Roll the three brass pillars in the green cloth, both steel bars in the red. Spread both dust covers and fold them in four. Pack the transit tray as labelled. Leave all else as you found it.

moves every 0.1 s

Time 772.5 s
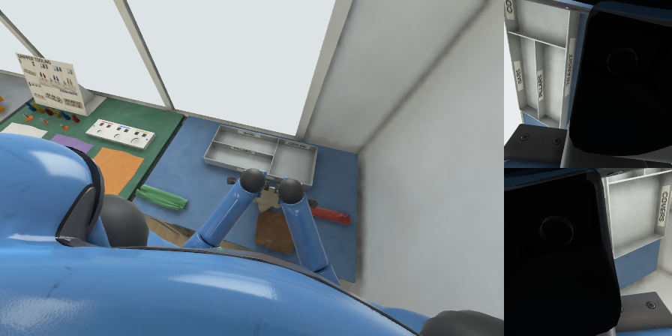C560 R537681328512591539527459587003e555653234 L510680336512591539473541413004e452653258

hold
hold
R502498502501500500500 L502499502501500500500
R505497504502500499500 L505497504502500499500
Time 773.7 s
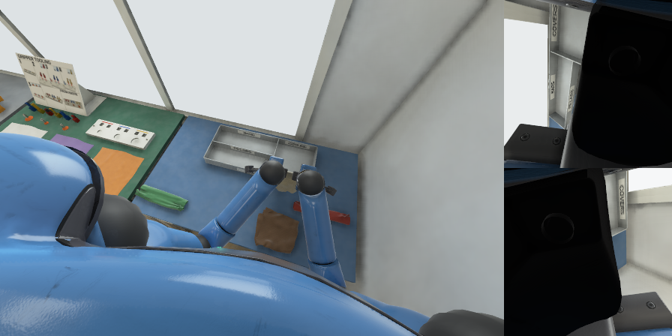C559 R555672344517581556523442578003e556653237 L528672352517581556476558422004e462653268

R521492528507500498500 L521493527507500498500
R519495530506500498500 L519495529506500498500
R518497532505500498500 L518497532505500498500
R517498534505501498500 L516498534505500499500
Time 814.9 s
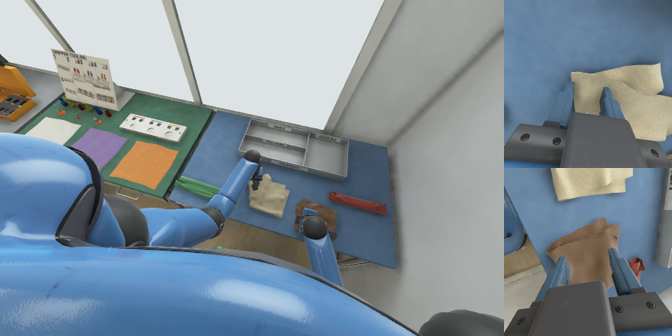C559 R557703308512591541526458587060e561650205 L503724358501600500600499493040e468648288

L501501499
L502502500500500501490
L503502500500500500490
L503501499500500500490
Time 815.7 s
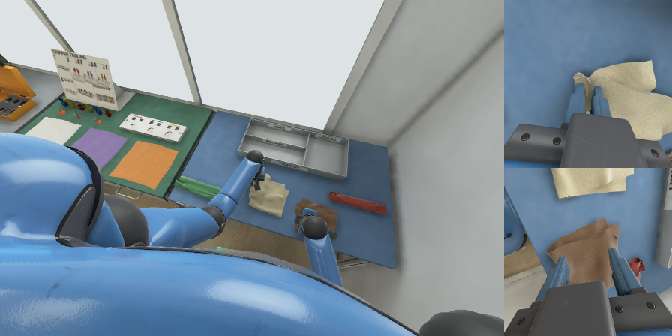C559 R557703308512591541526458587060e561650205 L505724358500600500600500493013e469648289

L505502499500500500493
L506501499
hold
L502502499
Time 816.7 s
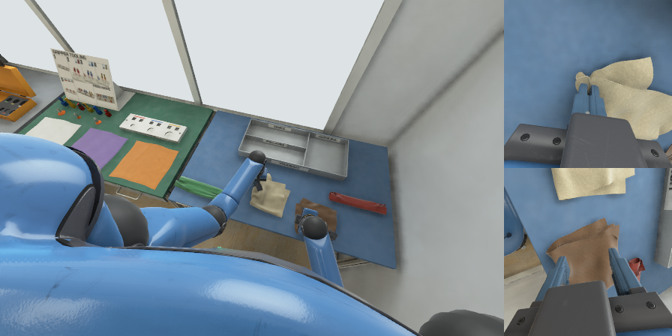C559 R557703308512591541526458587060e561650205 L507724358500600500600500493004e470647289

L500497499
L500495500
L500493500500500500495
L500490499
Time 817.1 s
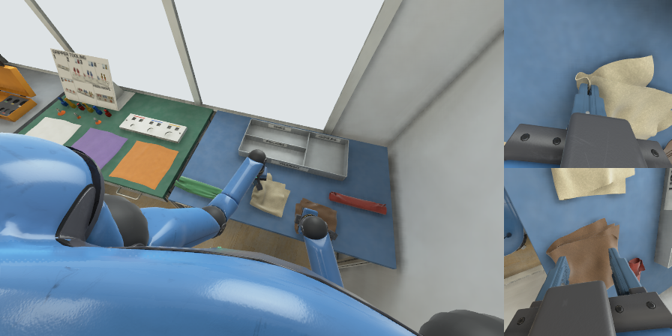C560 R557703308512591541526458587060e561650205 L507722358500600500600500493004e470648288

L499488499
L499488499
L500488499
L500488500
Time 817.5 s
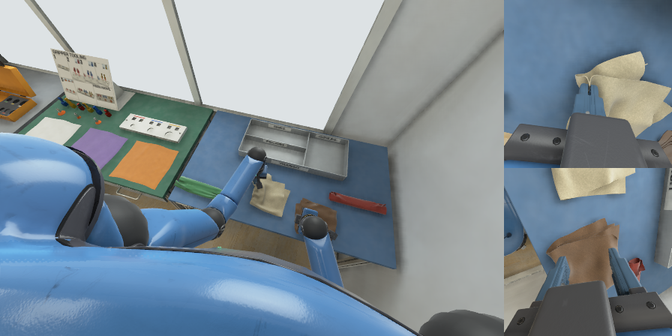C559 R557703308512591541526458587060e561650205 L507716357500600500600500493002e469648287

L500491500
L500495500
hold
L500499500
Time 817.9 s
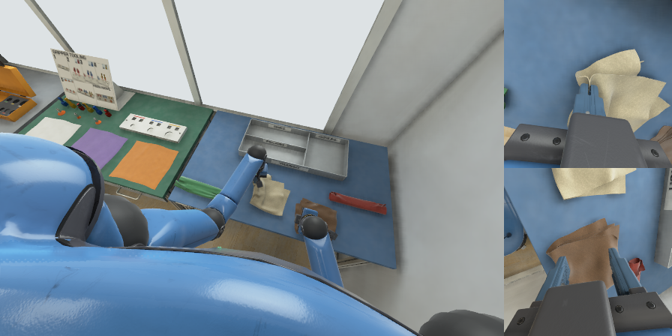C560 R557703308512591541526458587060e561650205 L507714357500600500600500493002e469648287

hold
hold
L500501500
L500504500
L499508500
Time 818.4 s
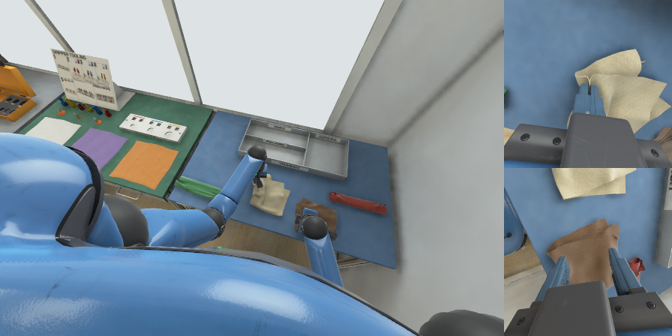C560 R557703308512591541526458587060e561650205 L507715357500600500600500493002e469648287

L499510500
L499512501
L499512501500500500510
L498509500500500500506
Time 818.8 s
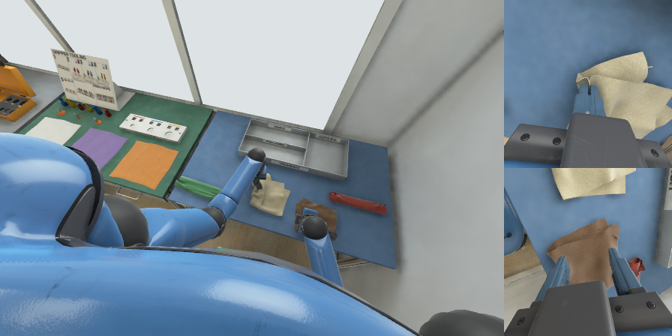C560 R557703308512591541526458587060e561650205 L507720357500600500600500493002e469648288

L497505500500500500516
L496502500
L496500500500500500518
L496499500
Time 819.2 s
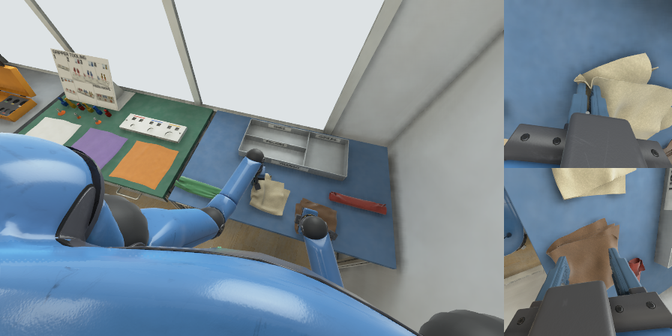C559 R557703308512591541526458587060e561650205 L505721358500600500600500493016e469648288

L496499500500500500533
L497499500
L497497501500500500510
L498494501
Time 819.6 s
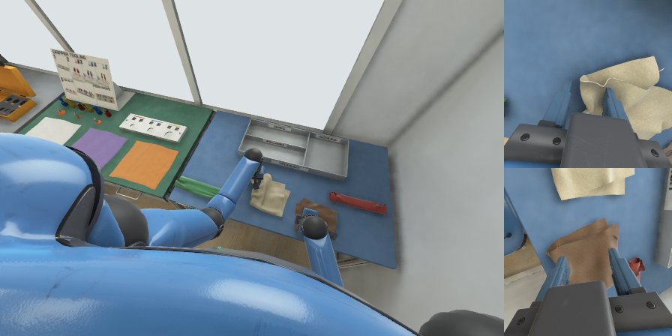C560 R557703308512591541526458587060e561650205 L504720358500600500600500493048e468648287

L499492500
L500488500
L502486500
L504486500
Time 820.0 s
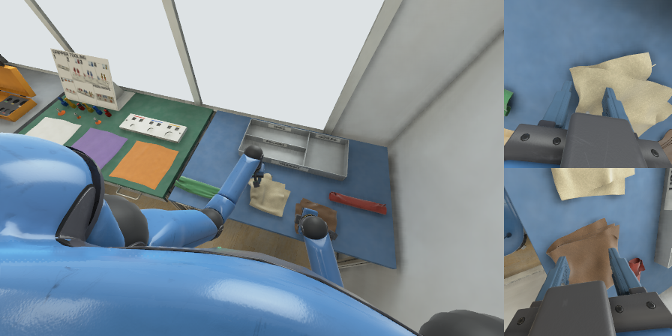C560 R557703308512591541526458587060e561650205 L504715358500600500600500494048e468648287

L508488500500501500500
L516492500500503500500
L522496499500504500500
L526498499500504500500
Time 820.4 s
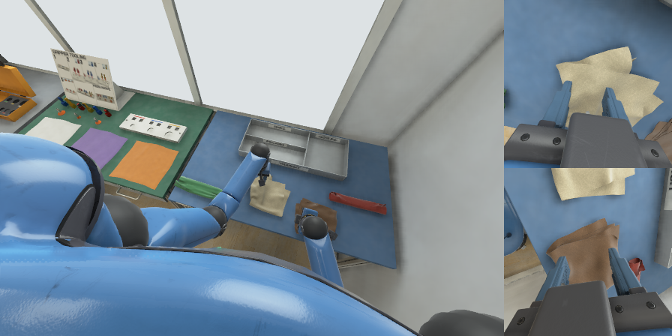C560 R557703308512591541526458587060e561650205 L512712358500600500599500489048e470647288

L529499499500505500500
L529500499500505500500
L529500499500505500500
L528500499500504500500
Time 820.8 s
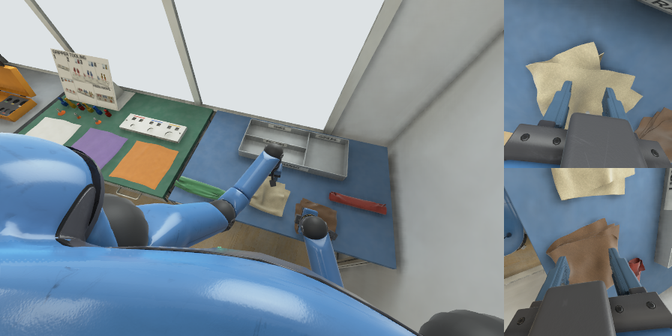C560 R557703308512591541526458587060e561650205 L525712357499600500598501482048e477645292

L526501499500504500500
L522504499500503499500
L517506500500502499500
L513508500
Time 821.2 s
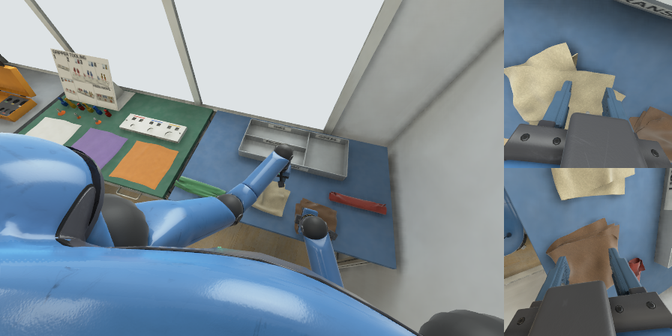C560 R557703308512591541526458587060e561650205 L533714357500600500598500478048e483641296

L510509500
L507507500
L505504500500500500500
L502502500
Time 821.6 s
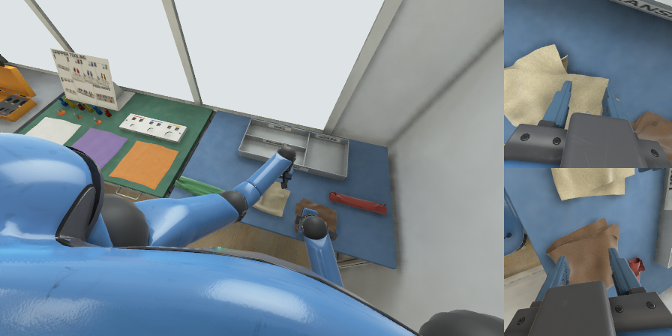C560 R557703308512591541526458587060e561650205 L536717357500600500598500478048e486639298

hold
hold
hold
L500501500500500500503
L500503501500501500500
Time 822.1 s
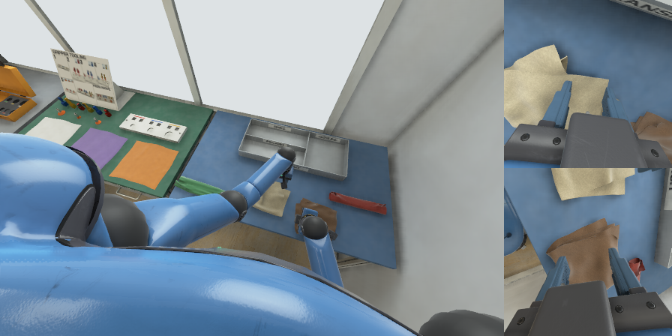C560 R557703308512591541526458587060e561650205 L536717357500600500597500478048e486639298

L500506502500502500500
L500508503500502500500
L500509503
L500509502500501500500
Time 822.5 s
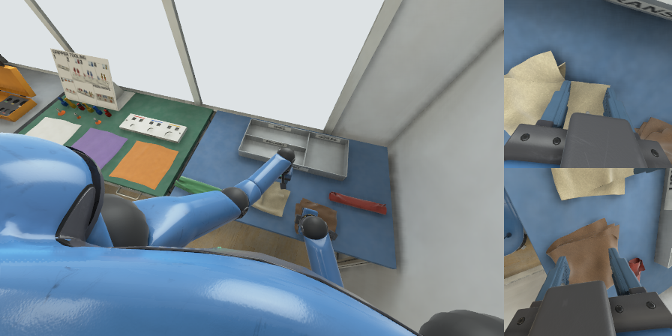C560 R557703308512591541526458587060e561650205 L536721358500600500597500475051e487637300

L500509501
L500508501
L500505500
L500503500
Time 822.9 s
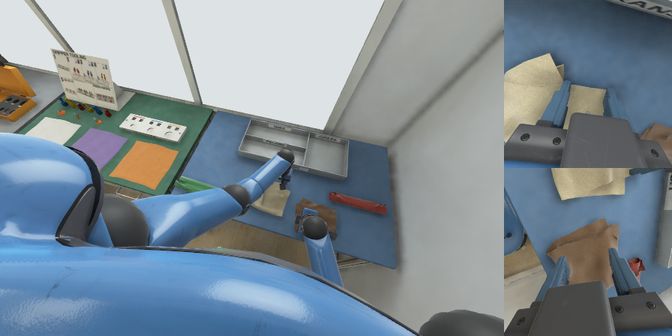C559 R557703308512591541526458587060e561650205 L536724359500600500597500475051e489636302

hold
hold
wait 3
L500502500
L500503500
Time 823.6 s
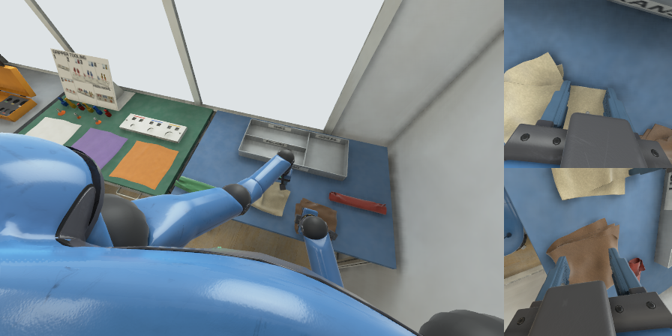C559 R557703308512591541526458587060e561650205 L536724359499600500597501475051e489635302

hold
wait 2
L500503499
hold
L499503500500501499495
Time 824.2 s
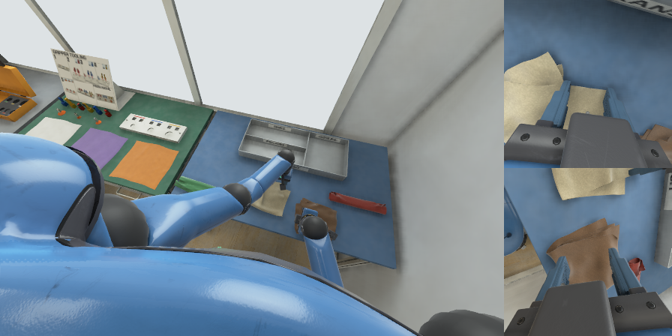C559 R557703308512591541526457587060e561650205 L536724359499600500597501475051e489635302

L498503500
L497503500500500499490
L496503501
L496503501500500499490
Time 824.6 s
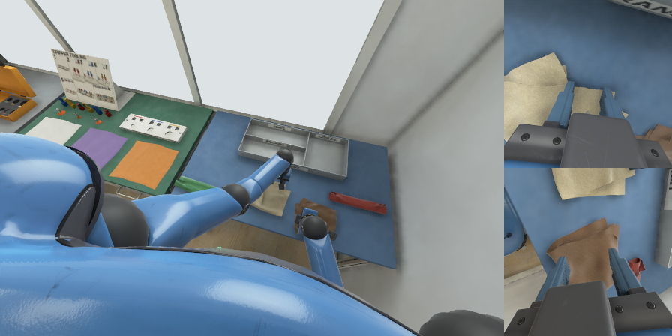C559 R557703308512591541526457587060e561650205 L535724359499600500597501474036e489636302

L496503500
L497504500500500500495
L496504500
L497503500499500499495
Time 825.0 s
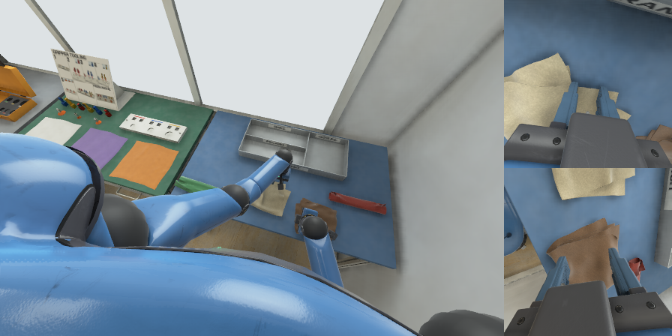C559 R557703308512591541526457587060e561650205 L534724360499600500597501474026e488636302

L496503501
L496503501500500500494
L496503501
L496503500500500499495
